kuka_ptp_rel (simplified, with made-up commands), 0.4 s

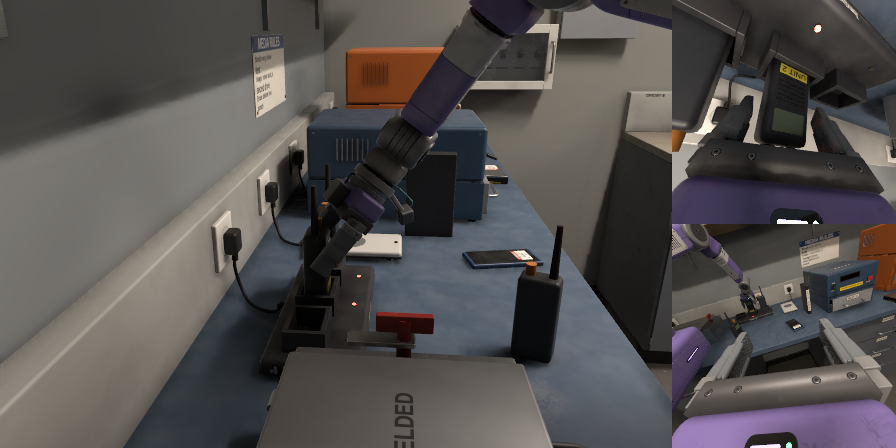R joints 28 45 4 118 68 69 18, 407 -74 276, 17 98 -7, 98 -17 -5, 94. L joints 53 49 -15 79 103 -29 -62, 228 754 117, -23 60 -77, -94 -35 0, 82. Torso joints 392. Camera -557 631 446, 94 11 -33, 11 -99 -1

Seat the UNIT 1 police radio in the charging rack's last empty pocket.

R: PTP_REL {A1 -0.08, A2 -0.15, A3 0.06, A4 0.14, A5 0.09, A6 -0.09, A7 0.02}
L: PTP_REL {A1 -10.12, A2 -4.85, A3 -3.61, A4 12.35, A5 0.60, A6 -6.31, A7 13.13}
